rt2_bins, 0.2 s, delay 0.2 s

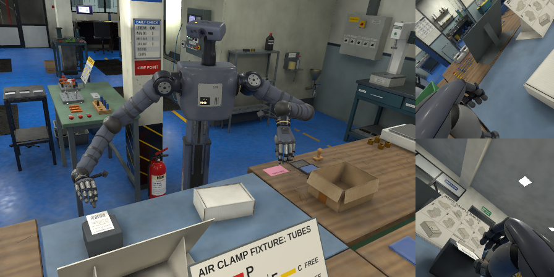R 504 -539 99, 85 25 -46, 44 12 89, 27, tips 15 26 124, 21 69 125, 4 69 125, -12 69 121, -27 71 109. L 477 236 232, 9 -2 -100, -97 21 -9, 60, tips 15 -9 124, 21 -84 125, 4 -85 125, -13 -84 122, -27 -87 110. Base. Camera 1582 -393 851, -88 24 -41, 23 97 6

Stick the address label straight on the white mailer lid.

0 141 132 126 129 126 128 204 128 128 128 128 128 128 128 127 128 128 128 128 128 128 128 128 128 128 128 128 128 96 128 128 128 128 128 128 128 128 128 128 128 128 128 128 128 128 128 128
